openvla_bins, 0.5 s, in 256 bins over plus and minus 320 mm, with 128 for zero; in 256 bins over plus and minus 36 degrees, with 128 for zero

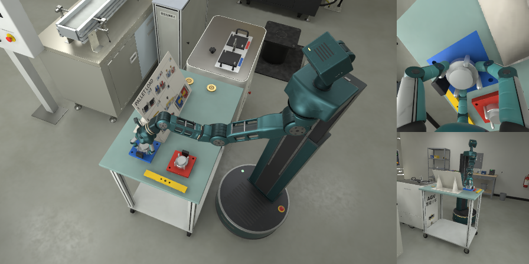R -274 72 1372, -22 53 82, 96 -2 27, 59, tips 0 -38 152, 31 18 151, -34 20 152. Base. Camera 2128, 5 -55 -83

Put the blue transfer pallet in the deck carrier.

156 119 113 151 76 96 77 128 128 128 128 128 128 128 128 128 128 128 128
